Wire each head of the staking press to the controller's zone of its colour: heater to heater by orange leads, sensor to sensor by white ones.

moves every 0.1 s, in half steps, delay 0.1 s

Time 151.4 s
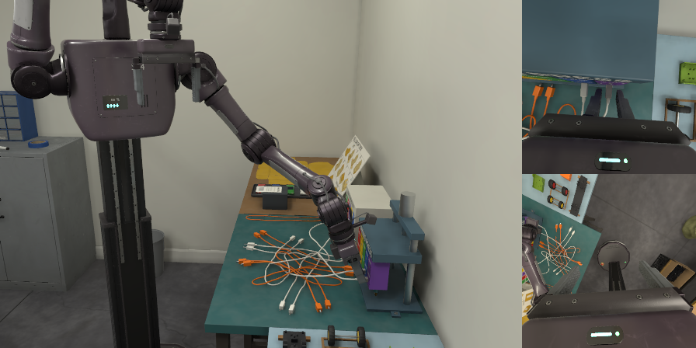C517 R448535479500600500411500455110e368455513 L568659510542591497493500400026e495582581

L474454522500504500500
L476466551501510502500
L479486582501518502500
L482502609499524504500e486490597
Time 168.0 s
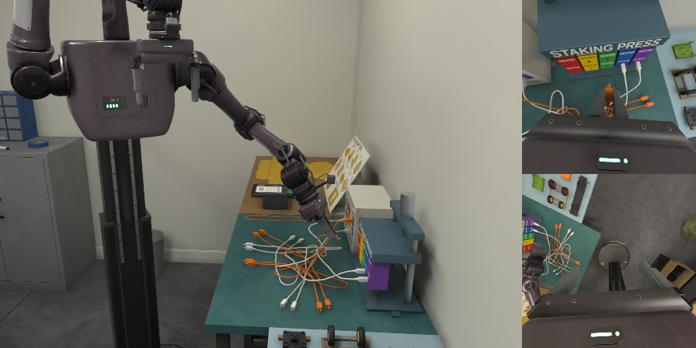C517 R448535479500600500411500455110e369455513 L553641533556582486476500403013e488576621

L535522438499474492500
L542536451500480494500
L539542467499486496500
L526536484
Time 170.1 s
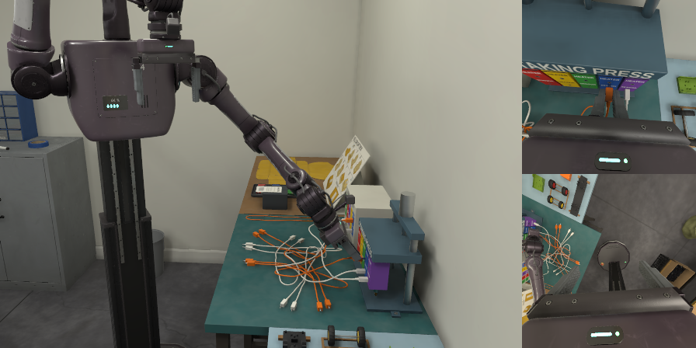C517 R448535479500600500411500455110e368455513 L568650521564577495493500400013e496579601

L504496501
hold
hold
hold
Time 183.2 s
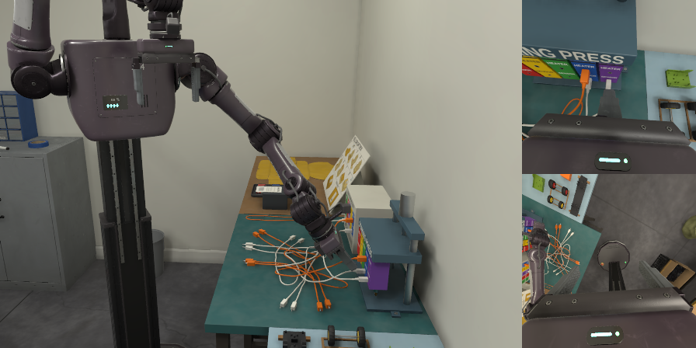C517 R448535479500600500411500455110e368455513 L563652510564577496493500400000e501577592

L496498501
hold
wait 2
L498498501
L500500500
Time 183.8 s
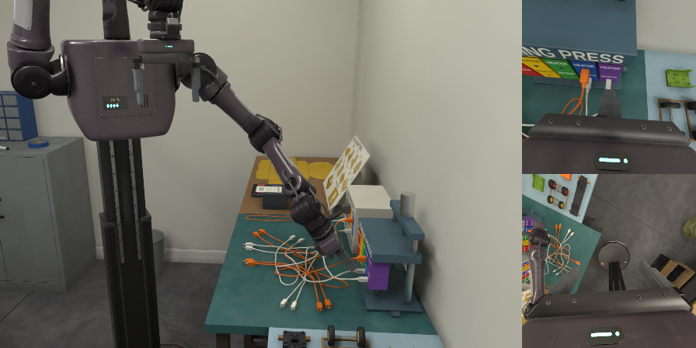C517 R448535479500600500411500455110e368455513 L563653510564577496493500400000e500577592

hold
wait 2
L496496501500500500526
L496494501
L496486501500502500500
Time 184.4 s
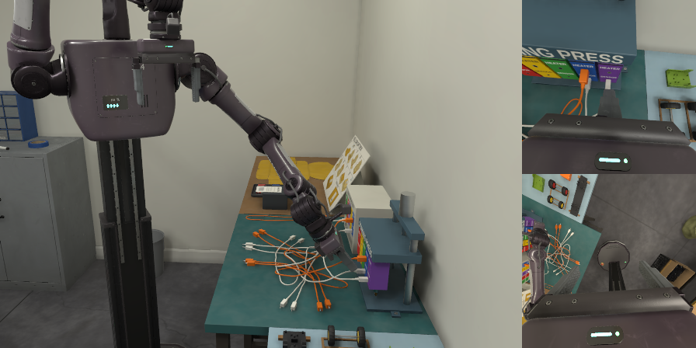C517 R448535479500600500411500455110e368455513 L563653510564577496493500400000e500577592

L496478501500508500500
L491476503501520504500e511484524
L481480507503536508500
L476488511502554512500
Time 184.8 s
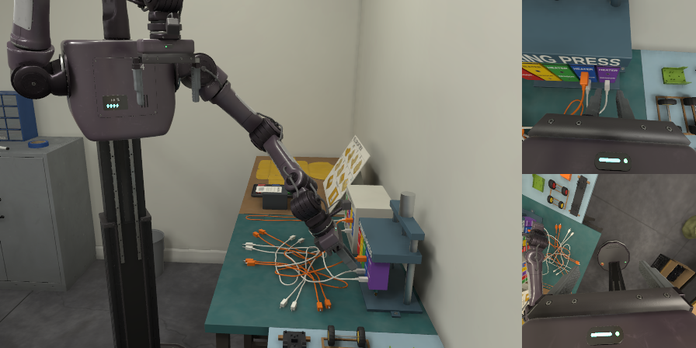C517 R448535479500600500411500455110e368455513 L562649510562578491485500401026e502575595

L468496512505568513500
L464498511507574514500
L464498511509576514500
L464500511511578513500
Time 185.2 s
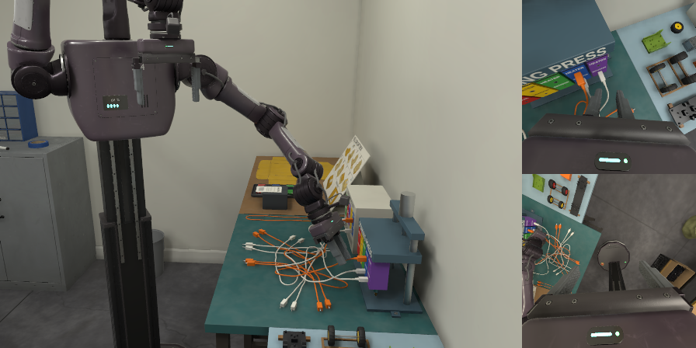C517 R448535479500600500411500455110e368455513 L556648512544584469441501419026e506566606

L464504511512578510500
L466512512514574508500
L467520514513570506500
L473522512510556505500
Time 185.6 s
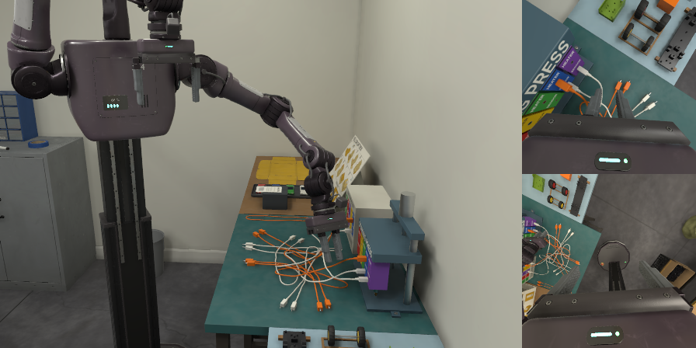C517 R448535479500600500411500455110e368455513 L549650515516590459406500465026e510558607

L479522508509540501500
L487514505506522500500
L492506503502510499500
hold
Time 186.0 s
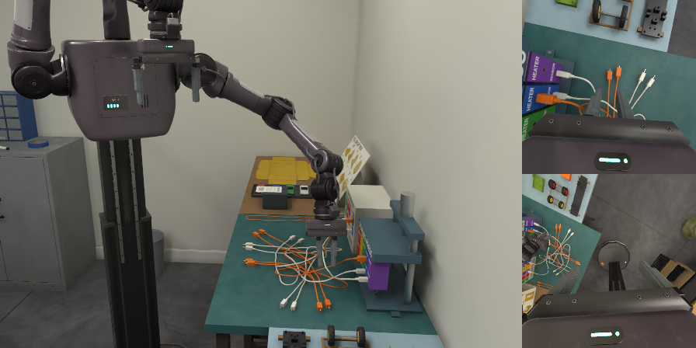C517 R448535479500600500411500455110e368455513 L545655516501593463400500497026e511559603

hold
hold
hold
hold
L496502495503500501504
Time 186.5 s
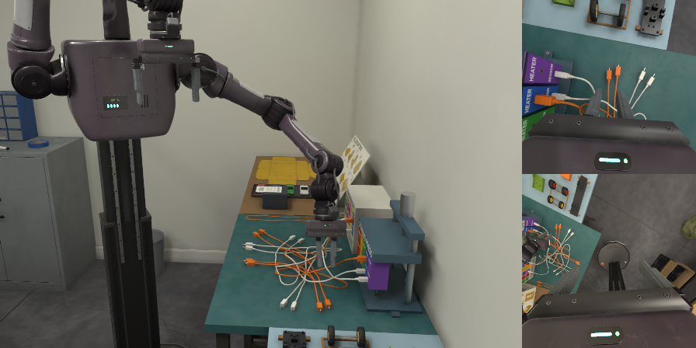C517 R448535479500600500411500455110e368455513 L545655517501593463400500498026e511559603

L491508486507500502500
L483520470515500501500
L476532458523502500500
L474538446527504499500
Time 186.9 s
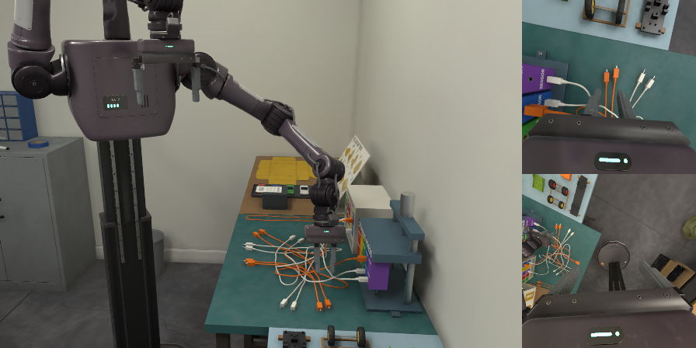C517 R448535479500600500411500455110e368455513 L542660511500596473400499499030e510565591

L474542446527504499500
L477548455522504501500
L485552469515502499500
L492552484
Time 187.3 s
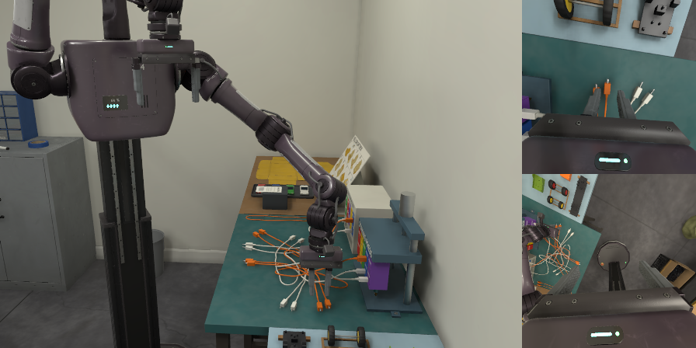C517 R448535479500600500411500455110e368455513 L538671500499599489400500501030e505570568

L497546491
L497530497
L497514497500496500500
L501504496500474500500
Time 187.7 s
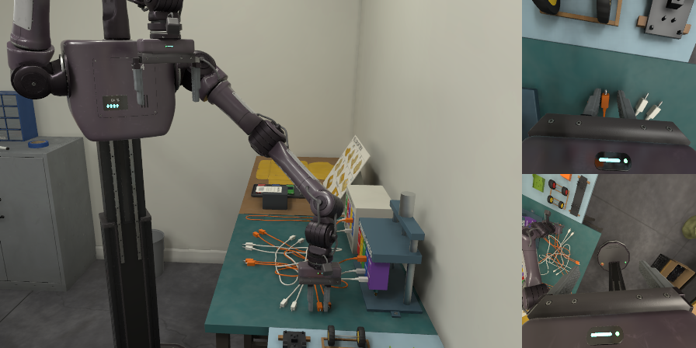C517 R448535479500600500411500455110e368455513 L538679499500599490400500501030e502572561

L501498491500448500500
L505496490500428500500
L507496489500418500500
L505498492499428498500
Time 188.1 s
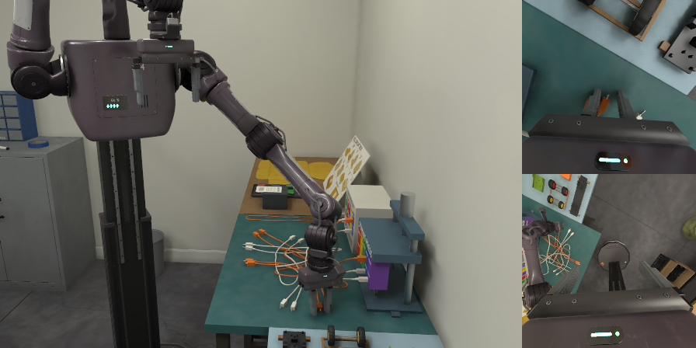C517 R448535479500600500411500455110e368455513 L539679496504599491412499452030e499573558

L503498497499446498500
L501496502500470500500
L498496507500494500500
L495496510500516500500
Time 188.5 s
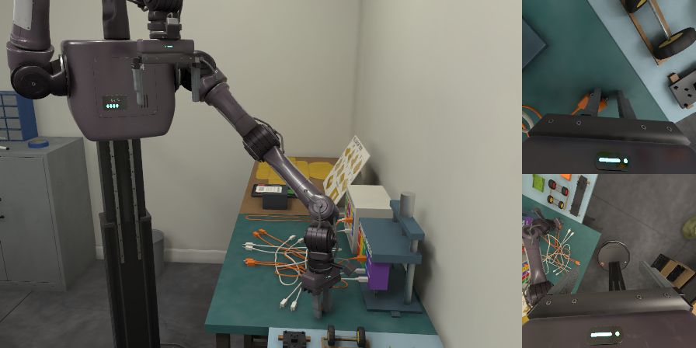C517 R448535479500600500411500455110e368455513 L540679495507599492427500431030e497574558

L492496514499532498500
L489496517494550496500
L487496522487566494500
L487494524481570494500
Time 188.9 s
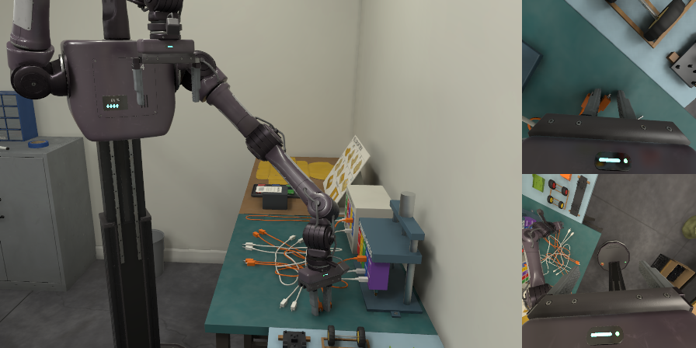C517 R448535479500600500411500455110e368455513 L539679498506599488410500456030e499575563

L488494519476562494500e522490560
L491496512475544494500
L495496508473526497500
L496494506478516499500
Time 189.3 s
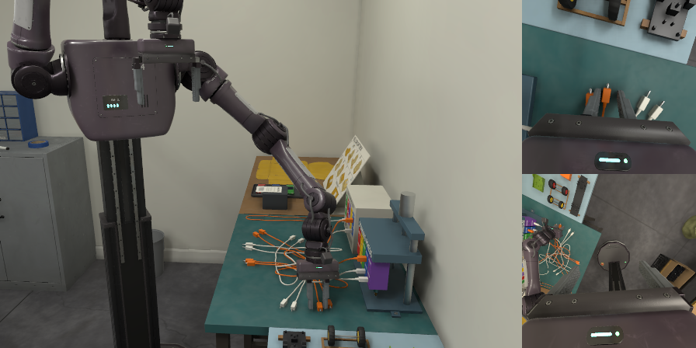C517 R448535479500600500411500455110e368455513 L538679502501594466400500497030e504573581

L497494503485510499500
L498494501491504499500
hold
L496498501
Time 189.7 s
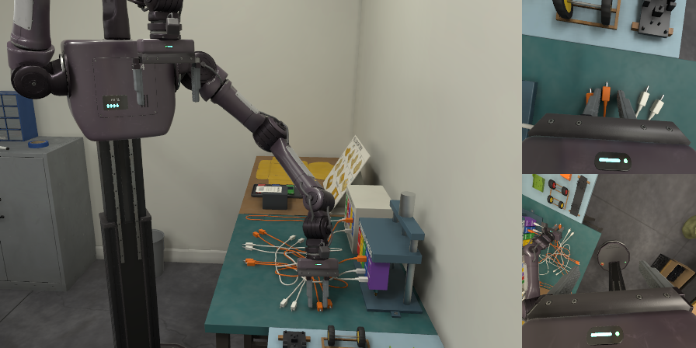C517 R448535479500600500411500455110e368455513 L538678502499591459400500501030e504573584

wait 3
L496498501500500500470
hold
hold
L498496501
hold
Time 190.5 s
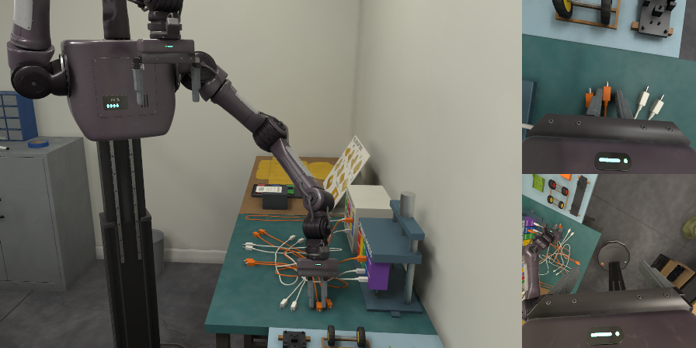C517 R448535479500600500411500455110e368455513 L537678502499591459400500501014e504573584

hold
L496492501
L496484501
L499462503500498500500
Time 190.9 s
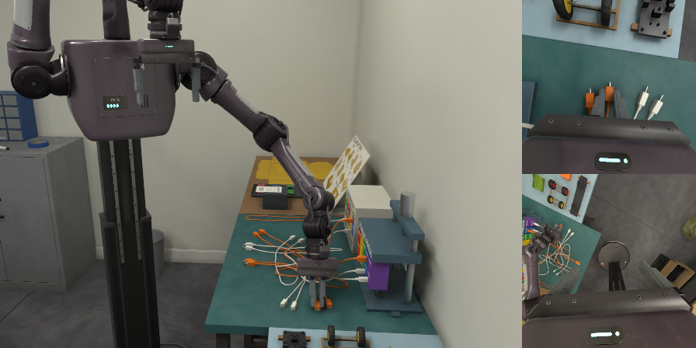C517 R448535479500600500411500455110e368455513 L537677502499591459400500501013e504573585

L501428502500496500500
L508410505500484500500
L518410508500464500500
L528422511500446500500
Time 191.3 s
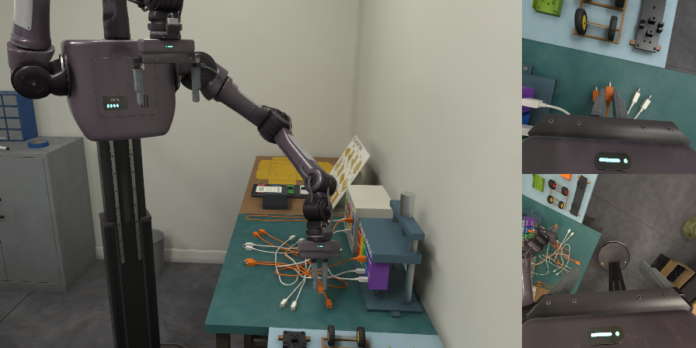C517 R448535479500600500411500455110e368455513 L539662503503591460400500491013e508568592

L536438512500430500500
L541450513500420500500
L543456514500416500500
L544462516500416500500
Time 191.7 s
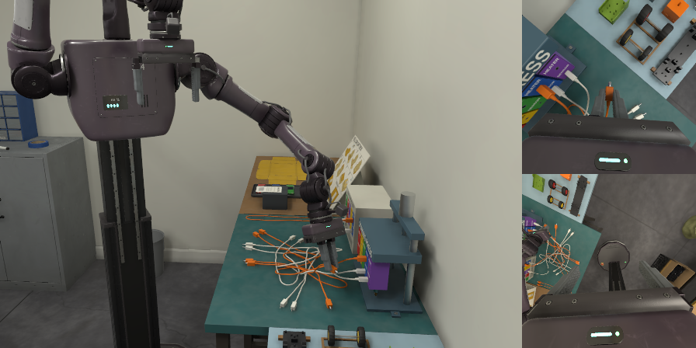C517 R448535479500600500411500455110e368455513 L548649505524591467419500441013e509565598

L542470517500416500500
L542482517499420498500e492524454
L537500514499426498500
L530516512500440500500
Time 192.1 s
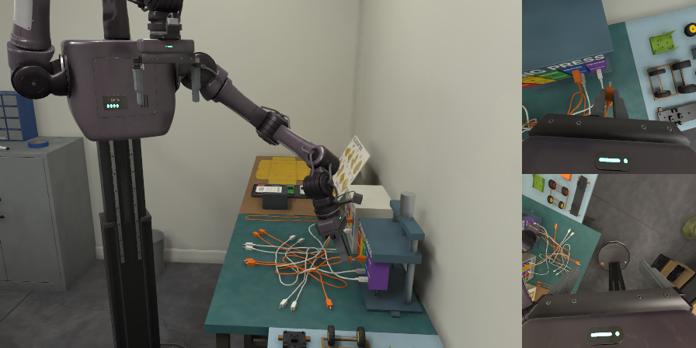C517 R448535479500600500411500455110e368455513 L558645508539591487468500405013e507570593

L522528507500462500500
L514528503499482498500
L505518502499494498500
hold
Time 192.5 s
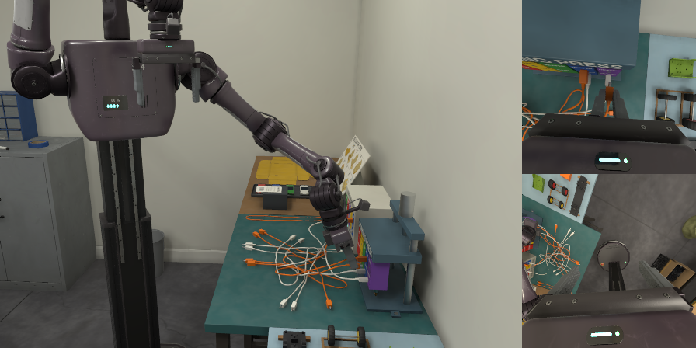C517 R448535479500600500411500455110e368455513 L563651509541591497494500400013e504574585

L497500503500500500500
hold
hold
L497496499
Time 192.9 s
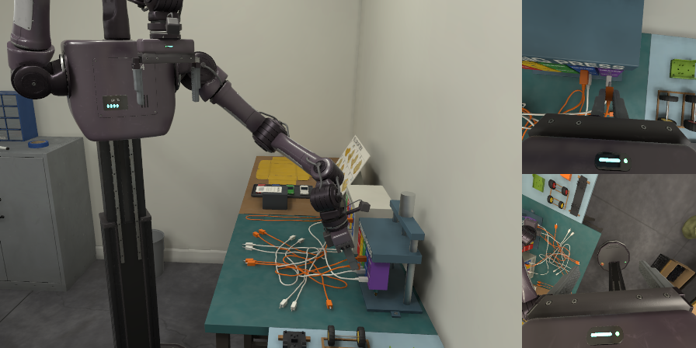C517 R448535479500600500411500455110e368455513 L563651510541591497494500400013e504574584

hold
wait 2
L499498503
L501498504501500497500
L505496502
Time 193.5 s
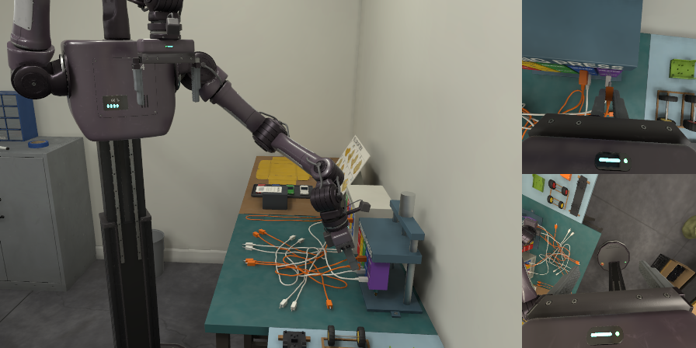C517 R448535479500600500411500455110e368455513 L564651510541591497494500400013e504574584

L509496501499500498500
L511496500
L511496500
L511496500
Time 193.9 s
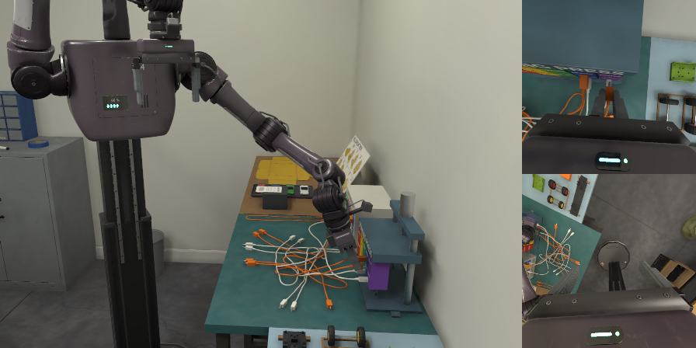C517 R448535479500600500411500455110e368455513 L566651510542591497494500400013e505573583

L513496500
L513498502
L517496500
L523496498
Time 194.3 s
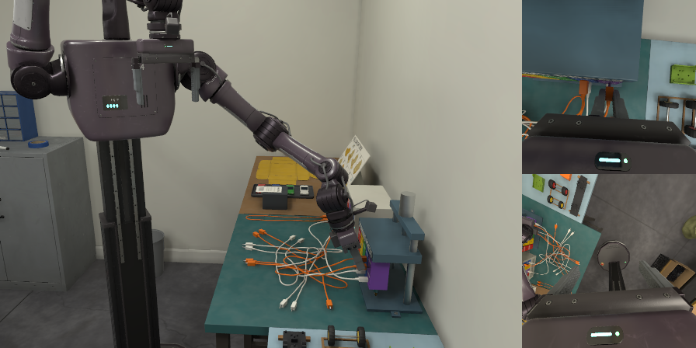C517 R447534479500600500411500455110e368455513 L568651510541591498493500400013e505573581

L526496497
L531496497
L531496497
L531496497
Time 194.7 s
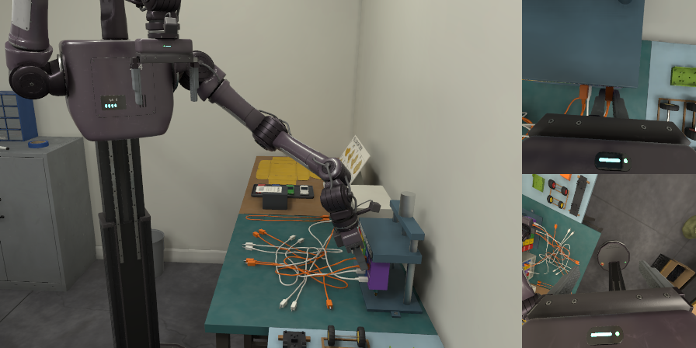C517 R447534479500600500411500455110e369455513 L570651510540592498493501400013e505572579

L529496498
L523496498
L512496498
L504496499
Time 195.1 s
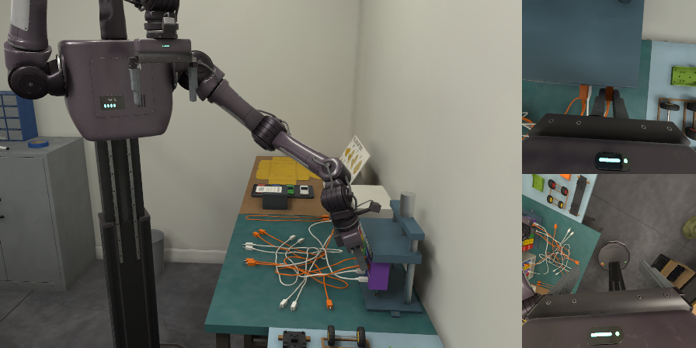C517 R446535479500600500411500455110e369455513 L570651510540592498493501400013e505572579

L496496499
L496496499
hold
hold
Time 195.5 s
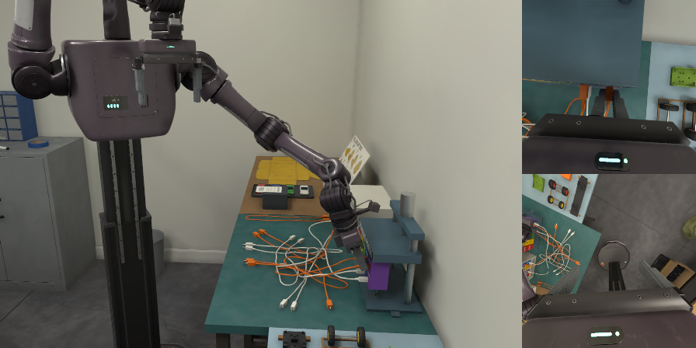C517 R448535479499600500411500455110e369455513 L570651510541591498493500400013e505573581

hold
L496496499499500498513
hold
hold
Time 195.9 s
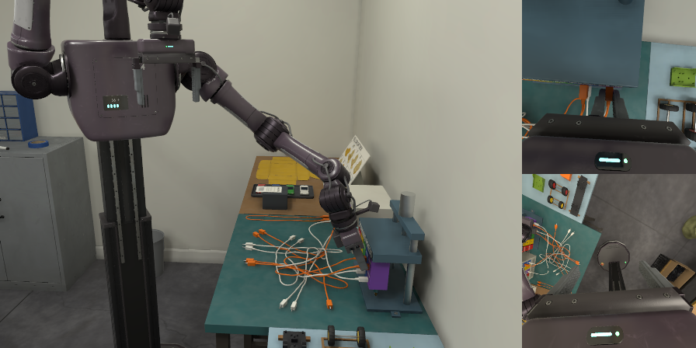C517 R448535479500600500411500455110e368455513 L570651510542591497493500400013e505573582

hold
L496496501
L494490502
L491482503
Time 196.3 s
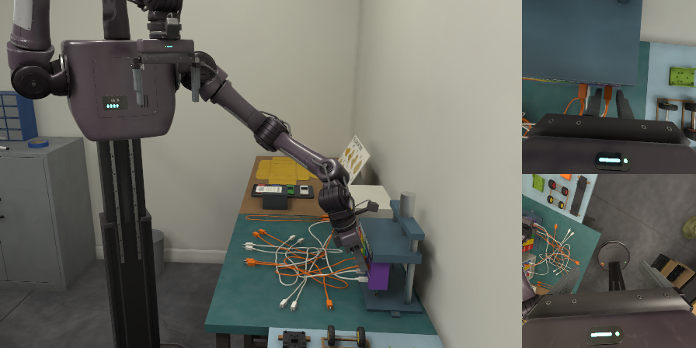C517 R447535479500600500411500455110e368455513 L569651509542591497493500400026e505573582

L480470503500502500500
L470460505500508500500e505494519
L460474506499526498500
L449496506499544496500
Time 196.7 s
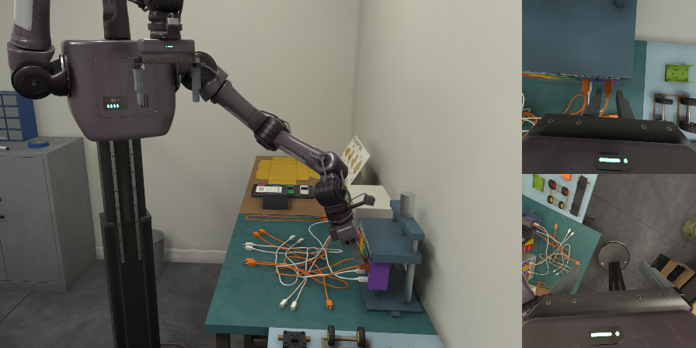C517 R448535479500600500411500455110e368455513 L565645510542590494488500401026e506571589

L437518508499562496500
L431532508499576498500
L429540509499580496500
L433540508497578497500
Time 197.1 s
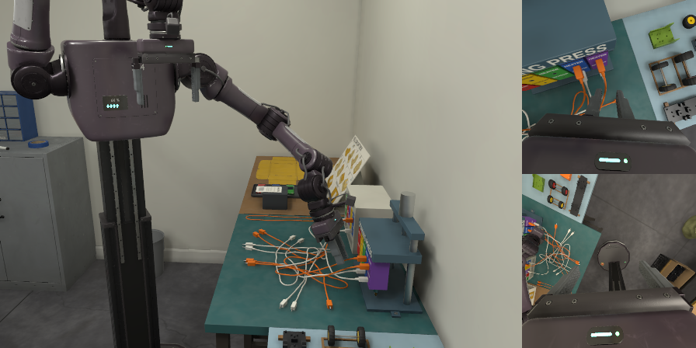C517 R448535479500600500411500455110e368455513 L551650512536589474442500419026e508564604

L443534506497564499500
L457528505497546499500
L474518503497528499500
L490508502
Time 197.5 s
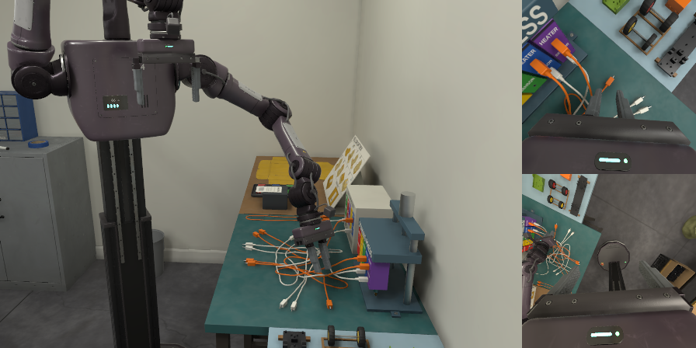C517 R448535479500600500411500455110e368455513 L541657513524589460414500448026e509561608

L496502501500502500500
hold
hold
hold
hold
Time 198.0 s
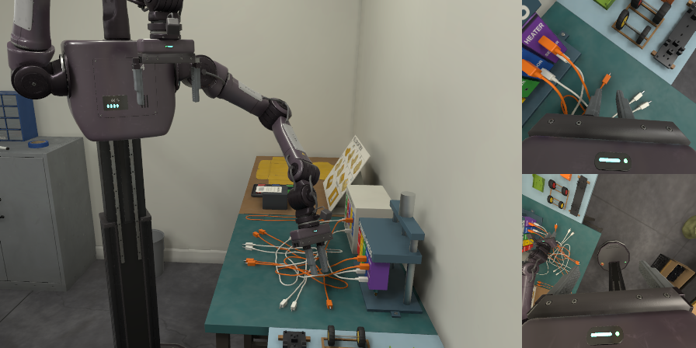C517 R448535479500600500411500455110e368455513 L540658513522588459412500453026e508561608

L502502499500502500508
L505512496499506498500
L514530491499512498500
L520546484497516499500
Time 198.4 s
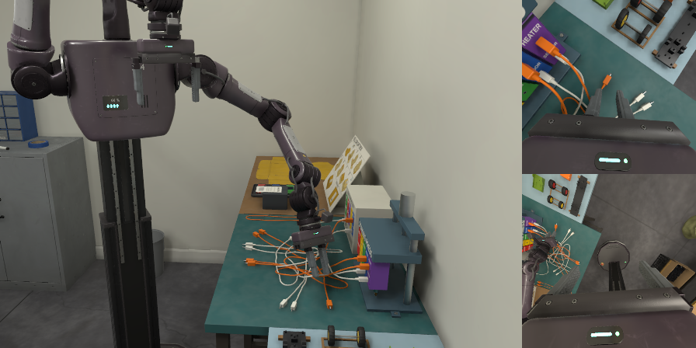C517 R448535479500600500411500455110e368455513 L541661512521588458410500456026e508562607

L518554479497514499500
L513554478499508498500
L510548479
L506540481500500500500
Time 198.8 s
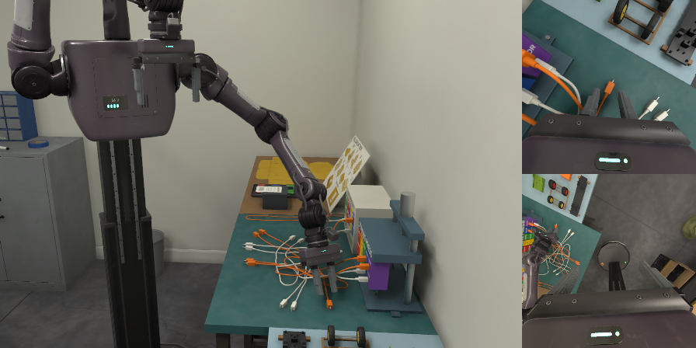C517 R448535479500600500411500455110e368455513 L546673507518588455407500463034e505570598

L502524489
L501510496
L498502501
L498498501
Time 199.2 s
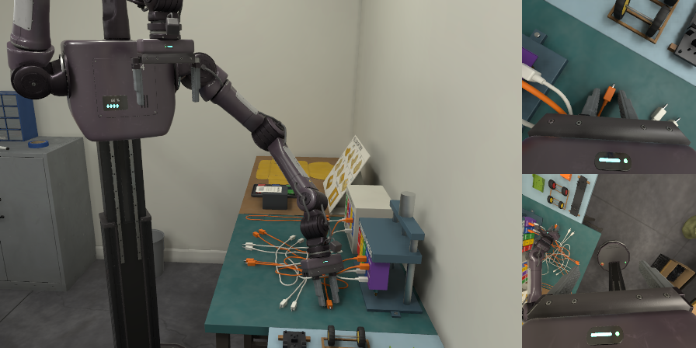C517 R448535479500600500411500455110e368455513 L546678505518588455407500463034e503574591

hold
hold
hold
L498498501500500500466
hold
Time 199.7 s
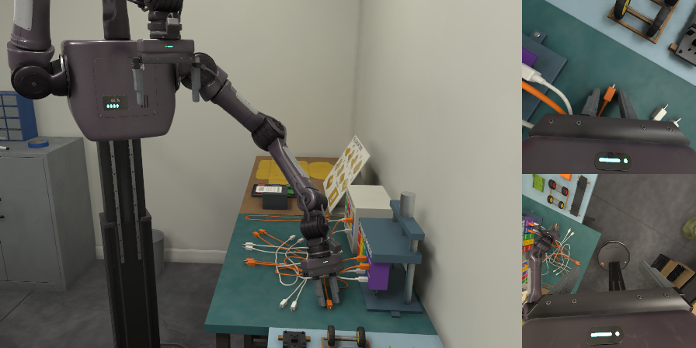C517 R448535479500600500411500455110e368455513 L547678505518588455407500463034e503574591

hold
L496496501
hold
hold
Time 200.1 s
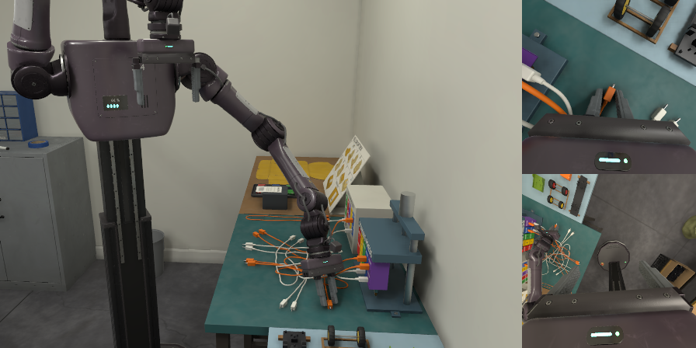C517 R448535479500600500411500455110e368455513 L546678505518588455407500463017e503574591

hold
hold
L496494501
L496488501
L489472504
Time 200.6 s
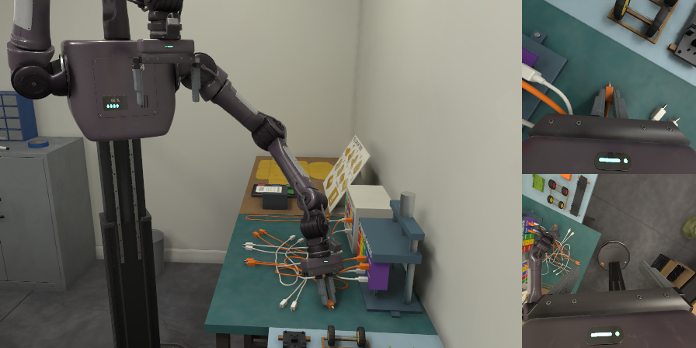C517 R448535479500600500411500455110e368455513 L546677505518588455407500463013e503574592

L475452507e514474533
L460444525500494500500e515464554
L443448548500486500500e509458571
L429458573498480501500e506448581
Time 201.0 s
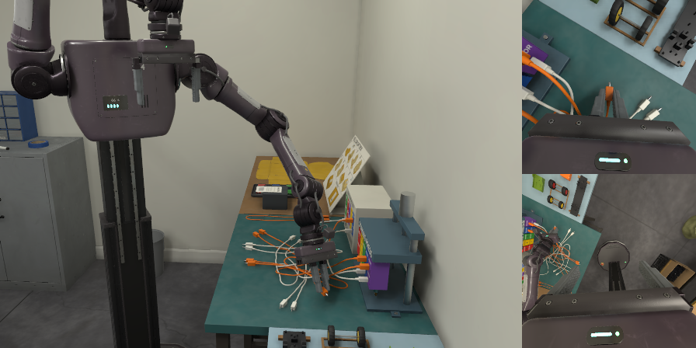C517 R448535479500600500411500455110e368455513 L541668509519588456408500460013e506569600

L419464593497474499500e507432578
L419468604499472498500
L428468605500470500500
L443470606500470500500
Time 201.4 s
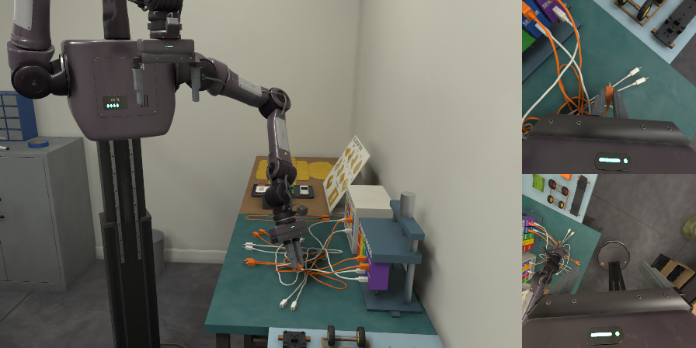C517 R448535479500600500411500455110e368455513 L524660529528587460418500443013e508553617

L464474605500470500500
L485478604500468500500
L502480604499468498500
L514480603499470498500
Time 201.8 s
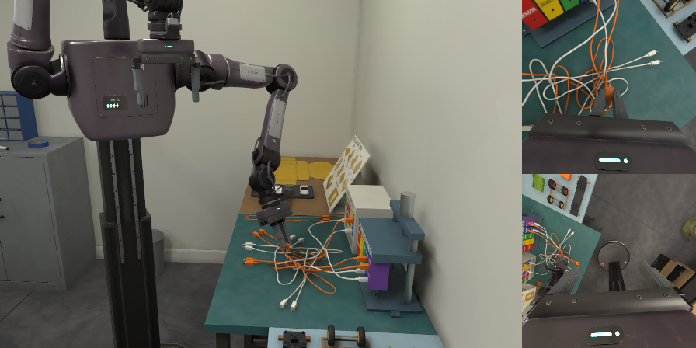C517 R448535479500600500411500455110e368455513 L518655552536587467433500425013e514533618

L523480602499470498500
L535482602500470500500
L550486603500470500500
L571488602499470498500
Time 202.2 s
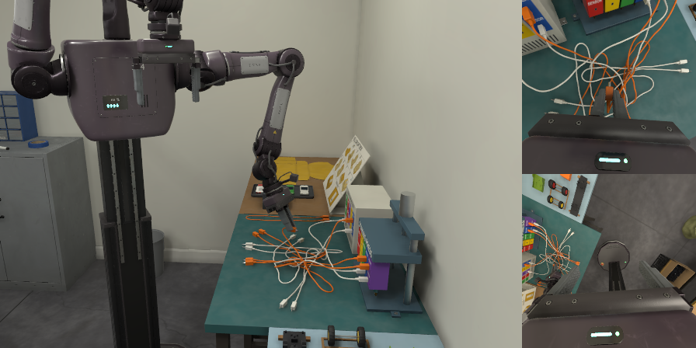C517 R448535479500600500411500455110e368455513 L527651577544587477455500411013e518517607

L591490599501470497500
L606492598502470499500
L613494599502468499500
L607492595502470499500
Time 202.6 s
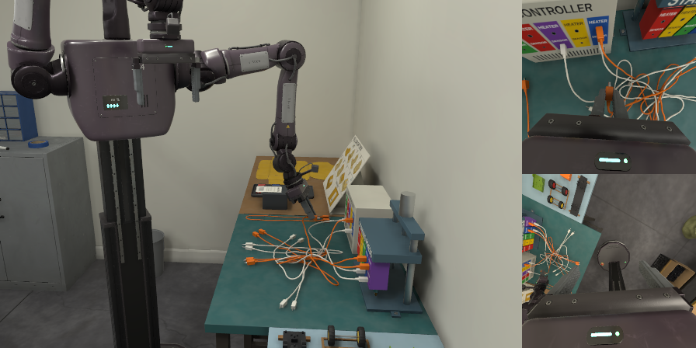C517 R448535479500600500411500455110e368455513 L547649596548587487473500404013e519512605

L592494588500474500500e499508504
L570500570499478498500
L548508544501486497500
L527510522502494499500
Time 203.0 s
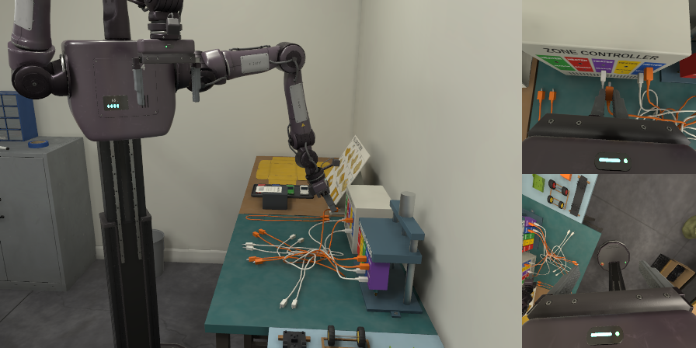C517 R448535479500600500411500455110e368455513 L568650613550586496492500400013e518515608

L510508509
L503504501
hold
hold
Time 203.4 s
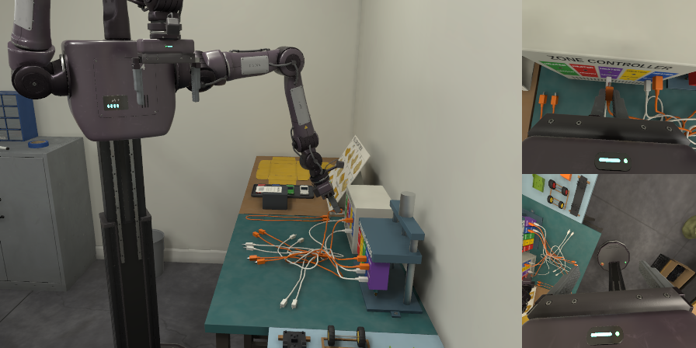C517 R448535479500600500411500455110e368455513 L570652614550587497493500400013e518517609

hold
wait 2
L499496503
L503494503499500498500
L508494504
